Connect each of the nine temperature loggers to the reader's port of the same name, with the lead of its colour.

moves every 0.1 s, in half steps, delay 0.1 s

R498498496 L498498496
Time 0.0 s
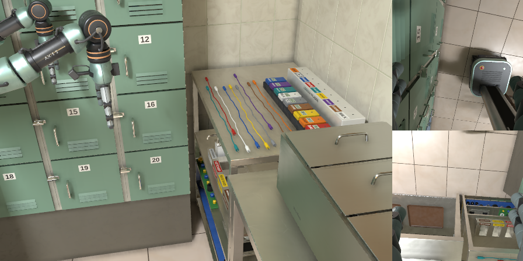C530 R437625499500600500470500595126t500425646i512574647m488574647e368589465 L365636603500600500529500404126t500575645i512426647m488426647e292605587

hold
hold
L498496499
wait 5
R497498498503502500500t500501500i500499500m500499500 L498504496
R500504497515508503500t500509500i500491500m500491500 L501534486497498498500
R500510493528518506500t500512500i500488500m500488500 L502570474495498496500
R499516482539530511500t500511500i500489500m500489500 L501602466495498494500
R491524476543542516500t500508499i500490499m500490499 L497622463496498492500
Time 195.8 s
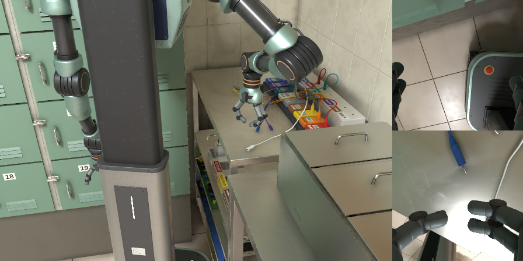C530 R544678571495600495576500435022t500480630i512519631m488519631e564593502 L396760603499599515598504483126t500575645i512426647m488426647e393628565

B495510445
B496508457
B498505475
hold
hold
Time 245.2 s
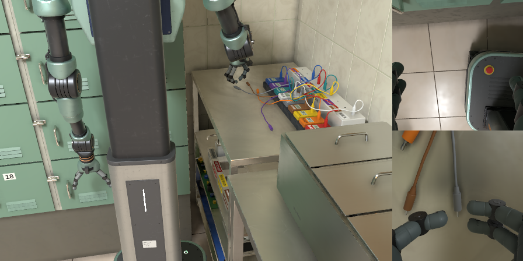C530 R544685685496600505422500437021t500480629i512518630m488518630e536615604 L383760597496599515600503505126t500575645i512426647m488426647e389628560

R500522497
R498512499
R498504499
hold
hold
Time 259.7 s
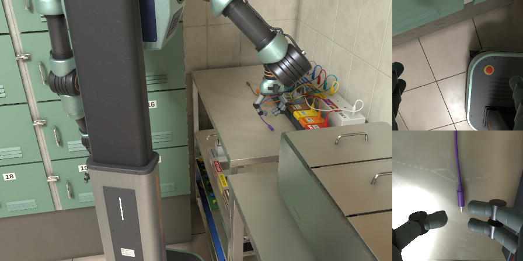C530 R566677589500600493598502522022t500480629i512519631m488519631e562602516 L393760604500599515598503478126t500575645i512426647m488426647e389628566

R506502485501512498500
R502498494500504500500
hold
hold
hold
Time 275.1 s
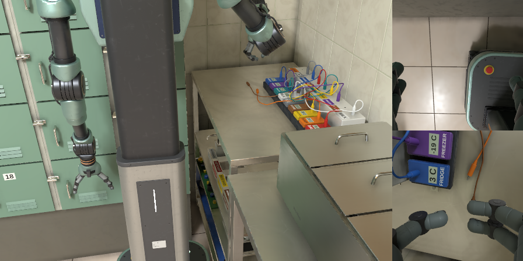C530 R565655685512599508408514463021t500480630i512518631m488518630e561606601 L385760591495599514599503513126t500575645i512426647m488426647e394628554

hold
hold
hold
hold
hold
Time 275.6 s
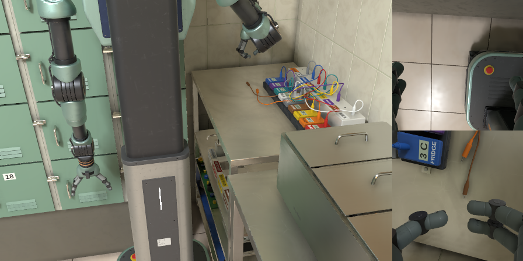C530 R559654691511599509410514459021t500480630i512518631m488518630e559606607 L384760589494599514598503518126t500575645i512426647m488426647e395628553

hold
hold
hold
hold
hold
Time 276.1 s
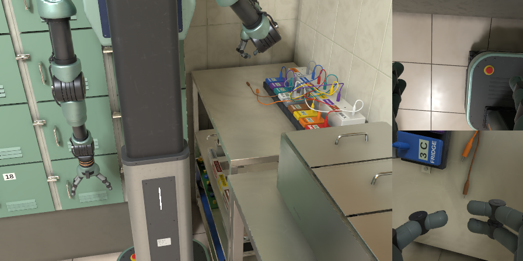C530 R559655692511599509410514459021t500480630i512518631m488518630e559606608 L384760589494599514598503518126t500575645i512426647m488426647e395628553

R494522511500512507500
R489548524500526517500
R487556530500530520500
R490548527500528517500
R492528514500516510500
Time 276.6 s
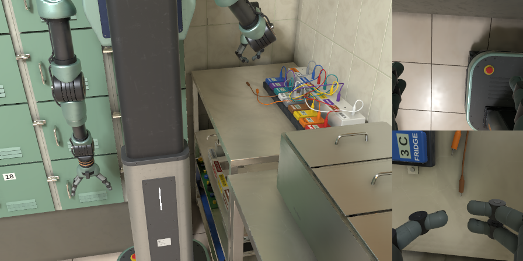C530 R558663696503600507404505473021t500480630i512518631m488518630e555607612 L384760589494599514598503518126t500575645i512426647m488426647e395628553

hold
hold
hold
R502524491500502500500
R502550487
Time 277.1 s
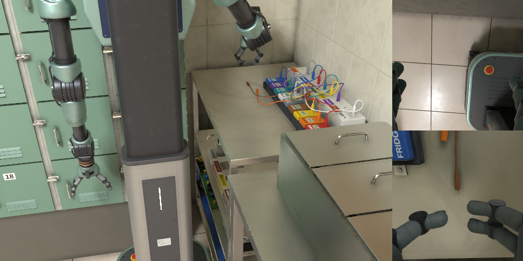C530 R557667698499600507402500480021t500480630i512518631m488518630e553607614 L384760589494599514598503518126t500575645i512426647m488426647e395628553

R501560486
R502558484
R500558483
R499554484
R500544490
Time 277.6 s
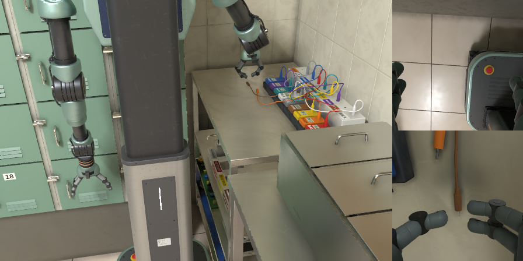C530 R558683694499600507402500481021t500480630i512518631m488518630e549610613 L384760589494599514598503518126t500575645i512426647m488426647e395628553

R501532496
R500520500
R498512499
hold
hold
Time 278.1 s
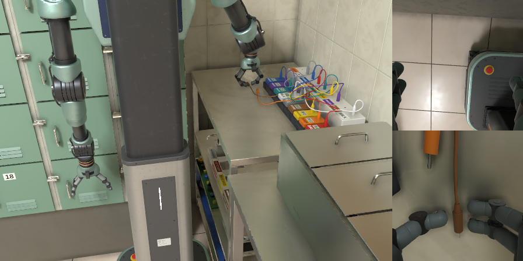C530 R558691694499600507402500481021t500480630i512518631m488518630e547611614 L384760589494599514598503518126t500575645i512426647m488426647e395628553

Rt500504500i500496500m500496500
Rt500505500i500495500m500495500
R500498497i500495500
Rt500504500i500495500m500495500
Rt500503500i500495500m500495500
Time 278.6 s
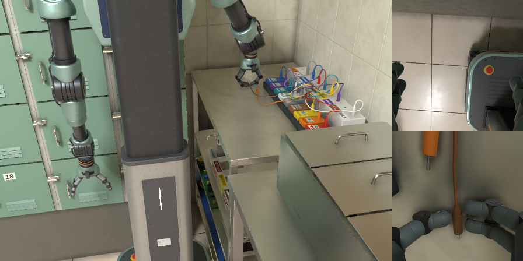C530 R558692693499600507402500481013t500485630i512514631m488514630e547611614 L384760589494599514598503518126t500575645i512426647m488426647e395628553

Rt500503500i500495500m500495500
Rt500504500i500495500m500495500
Rt500500499i500499500m500499500
Rt500503497i500498498m500498498
Rt500508495i500493496m500494496
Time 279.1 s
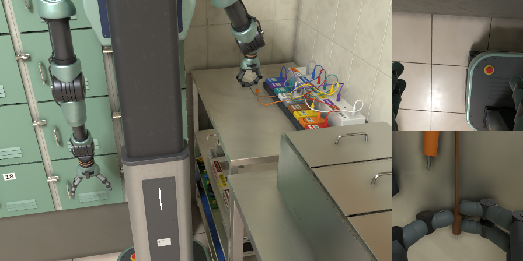C530 R558691693499600507402500481006t500487631i512509631m488510631e547611614 L384760589494599514598503518126t500575645i512426647m488426647e395628553

Rt500510494i500492496m500492496
Ri500492496
R498498499
hold
hold
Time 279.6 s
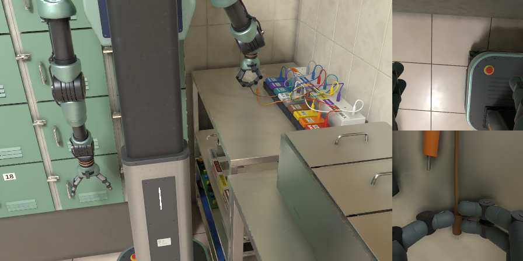C530 R558692693499600507402500481004t500488629i512508630m488510630e547611614 L384760589494599514598503518126t500575645i512426647m488426647e395628553

Rm500492496
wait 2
R500492497
R500484497
R501476496
R503466492501498498500
R506442489499480494500
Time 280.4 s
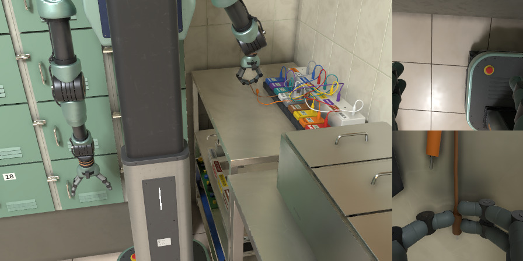C530 R558688693499600507402500481004t500488629i512508630m488510631e548611613 L384760589494599514598503518126t500575645i512426647m488426647e395628553

R505416486500460490500
R507392483500450487500
R512380474496452485500
R524380461491456481500
R538392446485460479500
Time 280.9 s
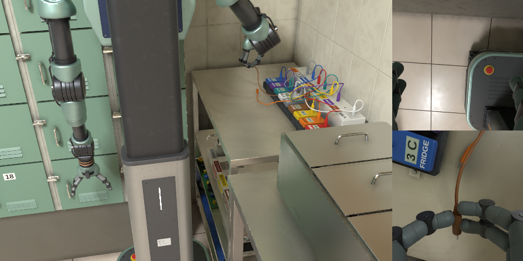C530 R561662688508599507416510446004t500488629i512508630m488510631e558608606 L384760589494599514598503518126t500575645i512426647m488426647e395628553

R549414430479468475500
R560434415474472471500
R566462404470476470500
R572480399467480471500
R574494396465486469500
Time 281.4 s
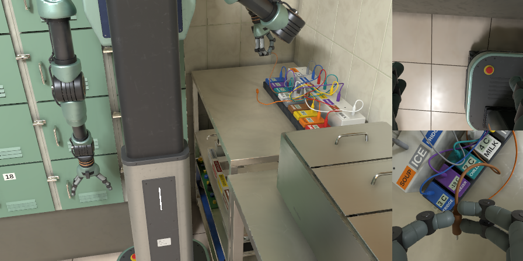C530 R577645667533594490438514422004t500488629i512508630m488510631e576595597 L384760589494599514598503518126t500575645i512426647m488426647e395628553

R576502397465488469500
R574506400465488469500
R575506399465488467500
R573506397465490467500
R573504397467490468500
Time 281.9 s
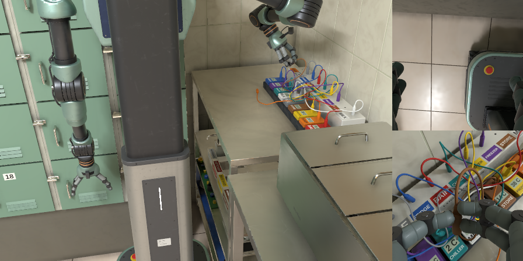C530 R598646639561573469451503413004t500488629i512508630m488510631e587580586 L384760589494599514598503518126t500575645i512426647m488426647e395628553

R573502397468490466500
R572500396469488465500
R572500396473488463500
R573500395479486462500
R566502400485484464500
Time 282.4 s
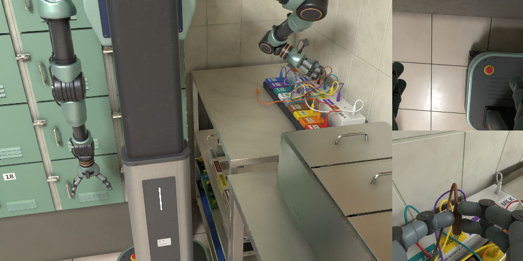C530 R620646611584538461460493409004t500488629i512508630m488510631e591572579 L384760589494599514598503518126t500575645i512426647m488426647e395628553

R561504404491480466500
R554514413497476470500
R543524428502472477500
R528532449506470485500
R515536466508470493500
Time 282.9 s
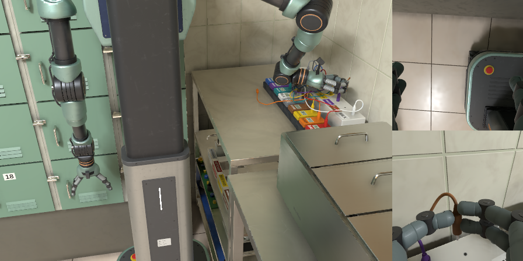C530 R635650589597512479480497402004t500488629i512508630m488510631e588576561 L384760589494599514598503518126t500575645i512426647m488426647e395628553

R505536484504482498500
R500532497503494500500
R498520503
hold
hold
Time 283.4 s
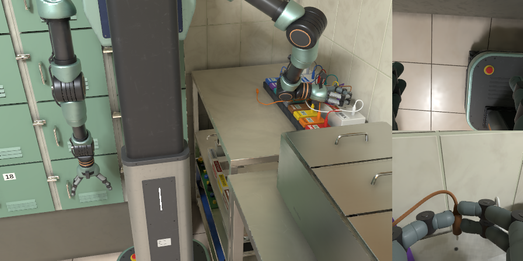C530 R637658587599510491491501400004t500488629i512508630m488510631e580585549 L384760589494599514598503518126t500575645i512426647m488426647e395628553

hold
hold
hold
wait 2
R492506501497500500500
R485512504494500501500
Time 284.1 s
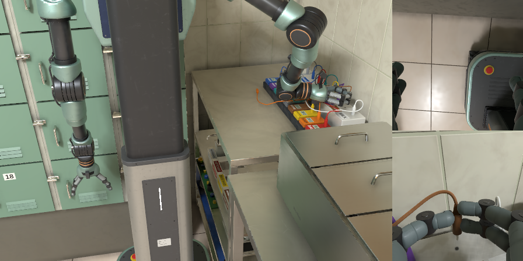C530 R637658587599511491491500400004t500488629i512508630m488510631e580585549 L384760589494599514598503518126t500575645i512426647m488426647e395628553

R492512501
R500510500
R501510498
R500508500
R497510500
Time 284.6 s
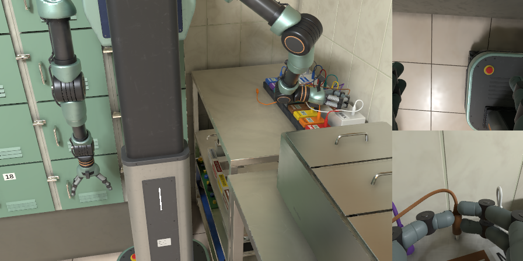C530 R636662587599511490491498400004t500488630i512508630m488510631e577589548 L384760589494599514598503518126t500575645i512426647m488426647e395628553

R497512498
R497512498
hold
hold
hold
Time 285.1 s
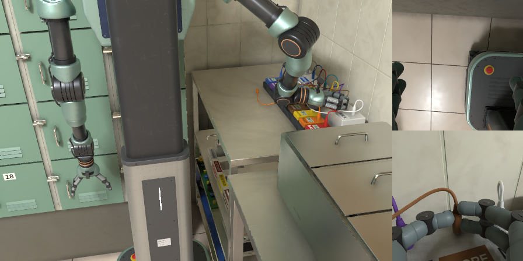C530 R635663587599510491491498400004t500488630i512508630m488510631e575592548 L384760589494599514598503518126t500575645i512426647m488426647e395628553

R498512499
R496522499t500514491i500489494m500488493
R494528498t500516489i500487492m500486492
R494532498t500517489
R497528498t500517488m500485491
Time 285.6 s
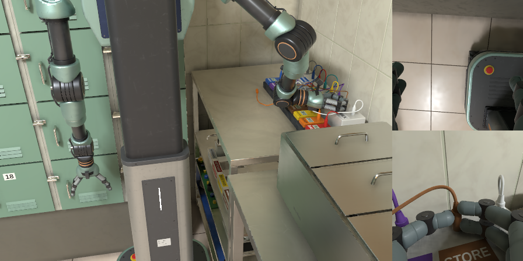C530 R635665587599510490491498400004t500488630i512508631m488510631e573594548 L384760589494599514598503518126t500575645i512426647m488426647e395628553

R497524498t500517488i500486491
R506504502500500500500
hold
hold
hold
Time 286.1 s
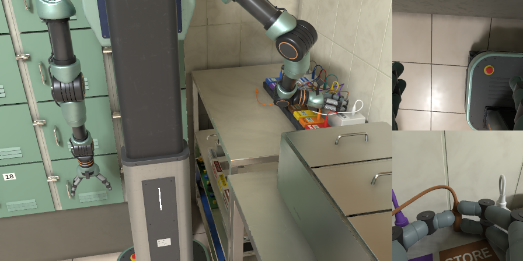C530 R635665588599511490490497400004t500488630i512508631m488510631e574594548 L384760589494599514598503518126t500575645i512426647m488426647e395628553

hold
R503500500
R502494497
hold
hold
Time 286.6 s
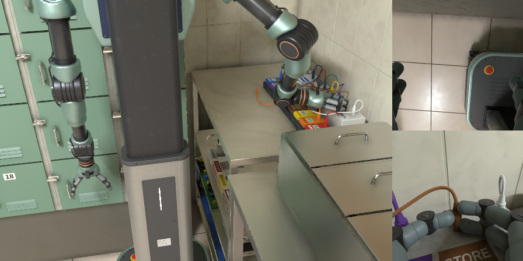C530 R635665587599511491491497400004t500488630i512508631m488510631e574593548 L384760589494599514598503518126t500575645i512426647m488426647e395628553

hold
R501498498t500517488i500486491
R501500498t500512492i500491494m500490494
Rt500501496i500502497m500500497
R501498498t500493499i500509499m500508499
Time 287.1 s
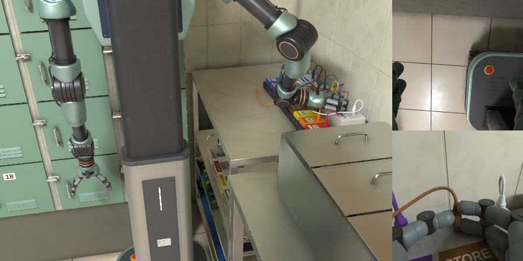C530 R635665587599511490491497400004t500488630i512508631m488510631e574594548 L384760589494599514598503518126t500575645i512426647m488426647e395628553

Rt500492500i500511500m500509500
Rt500491502i500510501m500509501
Rt500495501i500505501m500504501
Ri500501500
hold
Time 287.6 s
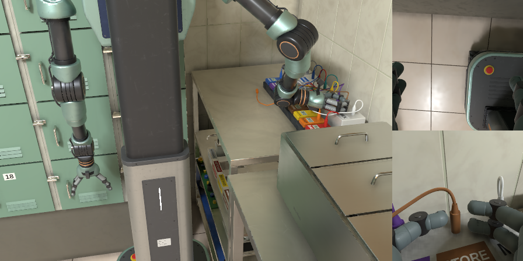C530 R635665587599511490491497400022t500480629i512519631m488519631e574593548 L384760589494599514598503518126t500575645i512426647m488426647e395628553

Rt500498500
R493498502
R482492504
R472482504501500498500
R462470501t500501501
R460460503503506502500t500502500
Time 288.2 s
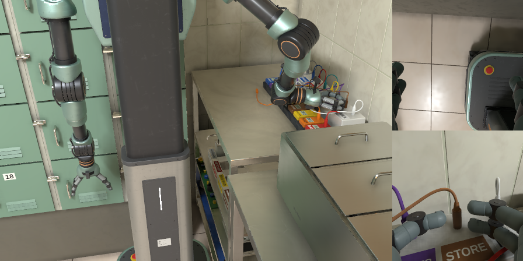C530 R631663588599511491491498400023t500479629i512519631m488519631e574593547 L384760589494599514598504518126t500575645i512426647m488426647e395628553

R466460505508516509500
R466464512511524516500
R459466522512526521500
R444470536515528526500
R432478549520530527500
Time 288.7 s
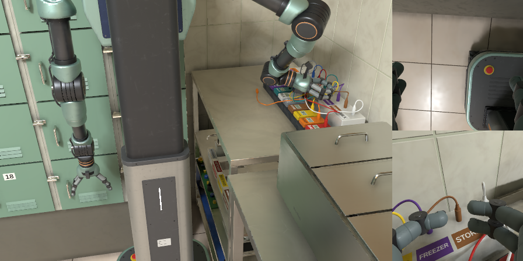C530 R621654591594525476474504404021t500480629i512519631m488519631e585580555 L384760589494599514598503518126t500575645i512426647m488426647e395628553

R424482563531534525500
R423486577542540524500
R422486589552548521500
R423488595557554517500
R426488594562560514500
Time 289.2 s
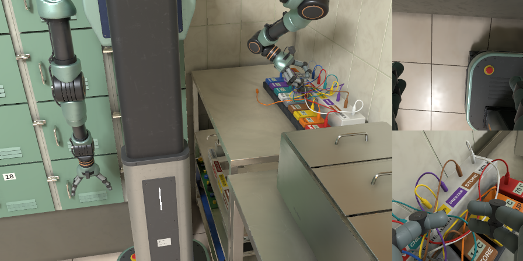C530 R600650611573556461439527425021t500480629i512519631m488519631e591570577 L384760589494599514598503518126t500575645i512426647m488426647e395628553

R431488591560564512500
R436490587557568510500
R437498582557570510500
R440508575553570509500
R443516574548574508500
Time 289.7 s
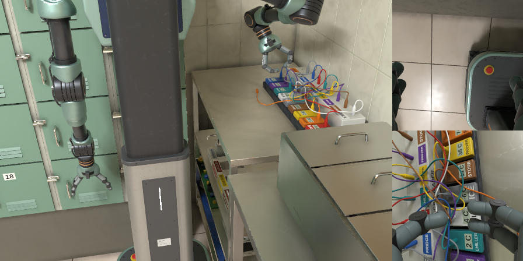C530 R581650635541584464410542496021t500480629i512519631m488519631e588578585 L384760589494599514598503518126t500575645i512426647m488426647e395628553

R447528568544578508500
R453538557538578506500
R459548549535584503500
R467554538529584501500
R474554528523578499500
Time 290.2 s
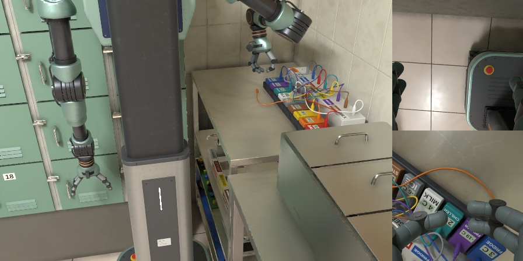C530 R567662653512597479441524577021t500480629i512519631m488519631e578596588 L384760589494599514598503518126t500575645i512426647m488426647e395628553

R480550520516570499500
R487534510511550498500
R493516502506524499500
hold
hold
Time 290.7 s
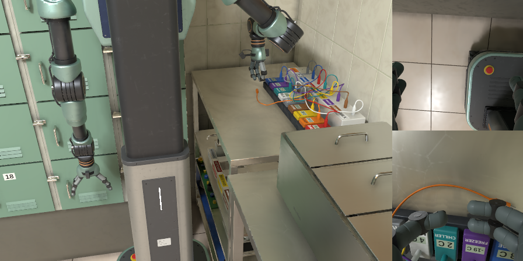C530 R564670656505599484475517595021t500480629i512519631m488519631e573601588 L384760589494599514598503518126t500575645i512426647m488426647e395628553

hold
hold
B501500500
B508499498
B520498496
B526498496
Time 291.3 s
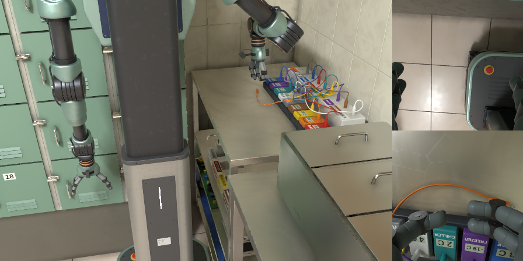C530 R564670657505599484474517595021t500480629i512519631m488519631e573601589 L384760591494599515598503518126t500575645i512426647m488426647e395628554

B520499497
hold
hold
hold
hold
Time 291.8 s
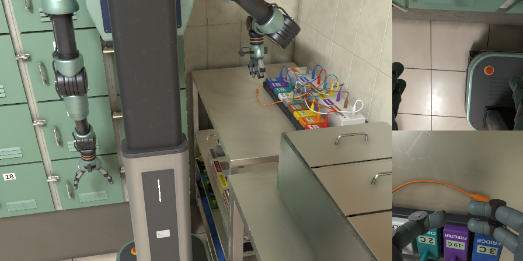C530 R564670665505598483475517595021t500480629i512519631m488519631e573601596 L384760600494599514599503517126t500575645i512426647m488426647e394628563

hold
hold
hold
hold
hold
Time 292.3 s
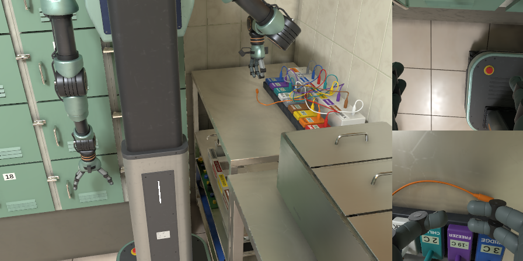C530 R564670664505599484475517595021t500480629i512519631m488519631e573601595 L384760599494599514599503517126t500575645i512426647m488426647e394628563

hold
R506506509512516501500
R511518528520534503500
R514522535522540504500
R511518528520534503500
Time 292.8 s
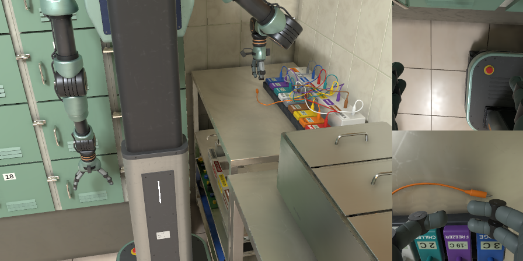C530 R566673668502600492491508599021t500480629i512519631m488519631e574600595 L384760599494599514599503517126t500575645i512426647m488426647e394628563

R507510515513522502500
R500502503
hold
hold
R488532496501504498500
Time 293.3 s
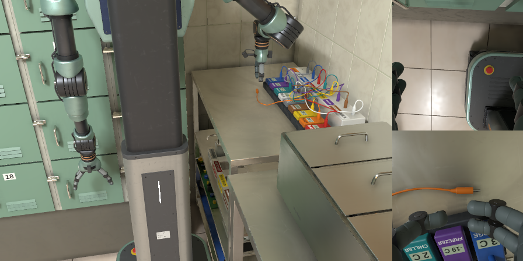C530 R567675672500600500504500600021t500480629i512519631m488519631e574599594 L384760599494599514599503517126t500575645i512426647m488426647e394628563

R482564494501508498500
R486560495
R492542497
R500526497
R500518497
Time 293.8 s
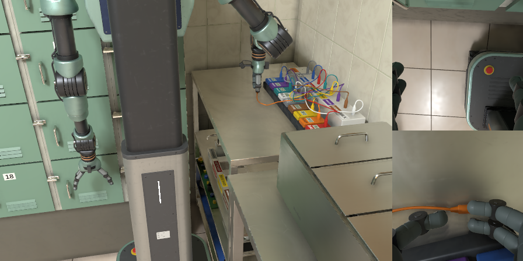C530 R564688671500600500507500600021t500480629i512519631m488519631e566608594 L384760599494599514599503517126t500575645i512426647m488426647e394628563

R500508497
R497502498
R492498497
R485496497
R479496495
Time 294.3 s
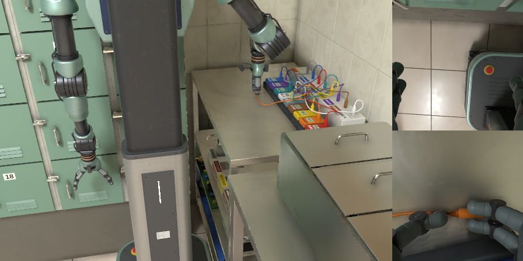C530 R564690671500600500507500600021t500480629i512519631m488519631e564609594 L384760599494599514599503517126t500575645i512426647m488426647e394628563

R478498493
R479498495
R482496494
R489486494
R495474496
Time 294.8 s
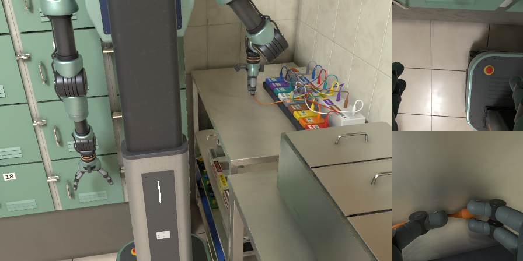C530 R559690670500600500507500600021t500480629i512519631m488519631e562611593 L384760599494599514599503517126t500575645i512426647m488426647e394628563

R500466497
R498462499500494500500
R502472501501466498500
R502484504503434500500
R501488508504414498500
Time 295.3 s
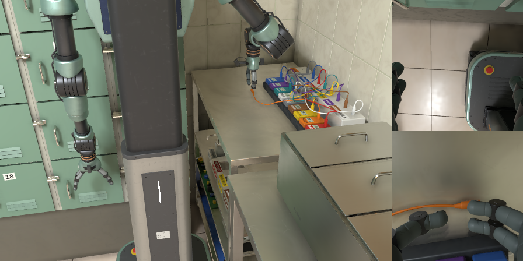C530 R559683670501600501490499599021t500480629i512519631m488519631e567608592 L384760599494599514599503517126t500575645i512426647m488426647e394628563

R502488511502408497500
R503486512504406495500
R505486514504408495500
R503486512504408495500
R504488511504412495500
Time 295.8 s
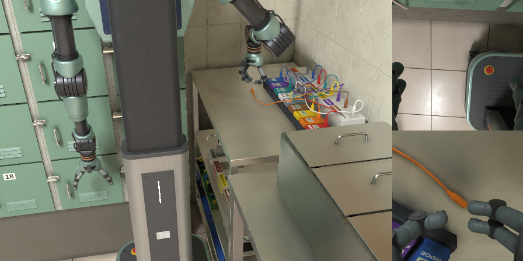C530 R560680674501600505418498557021t500480629i512519631m488519631e568606593 L384760599494599514599503517126t500575645i512426647m488426647e394628563

R502490507504424495500
R500494503502438497500
R500496500501464498500
hold
hold
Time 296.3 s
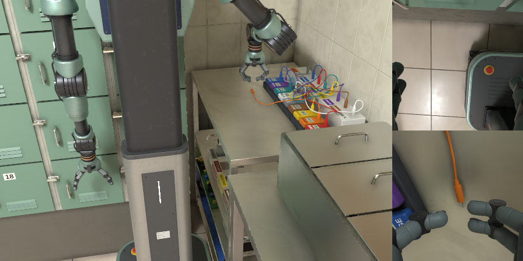C530 R561678676501600508400500507021t500480629i512519631m488519631e569605594 L384760599494599514599503517126t500575645i512426647m488426647e394628563

hold
R496532482498482499500
R494562471497468500500
R495556479499476502500
R499538492
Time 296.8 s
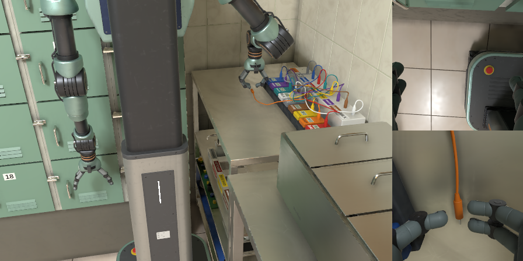C530 R560688672499600506400500492021t500480629i512519631m488519631e565609592 L384760599494599514599503517126t500575645i512426647m488426647e394628563

R500522497
R498512499t500504500i500496500m500495500
R498504499i500495500
Rt500504500i500495500m500495500
R500498497t500503500i500495500m500494500
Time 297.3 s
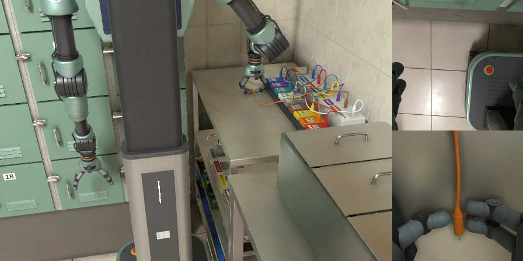C530 R560692672499600506400500491014t500484629i512515631m488515631e563611592 L384760599494599514599503517126t500575645i512426647m488426647e394628563

Rt500503500i500495500m500495500
Rt500503500i500495500m500494500
Rt500504500i500495500m500494500
Rt500498500i500495500m500500499
Rt500502499i500498499m500497498
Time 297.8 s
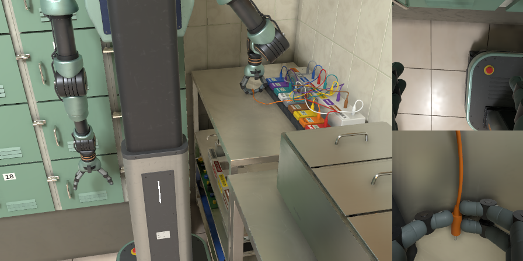C530 R560692672499600507400500491006t500486630i512510631m488510632e563611592 L384760599494599514599503517126t500575645i512426647m488426647e394628563

Rt500506496i500495497m500494496
Rt500510495i500494496m500491496
Rt500510495i500493496m500491496
Rt500509495
Rt500509495
